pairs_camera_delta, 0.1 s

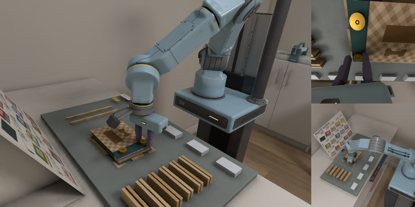R -45 102 630, -6 91 41, -82 -28 49, 29. Base. Camera 410, 6 -91 -41

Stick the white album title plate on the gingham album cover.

position x=-2 y=-13 z=-1 rotation rx=+0.0 ry=-0.7 rz=-0.3 | base forward=+0 left=+0 turn_left=+0.0
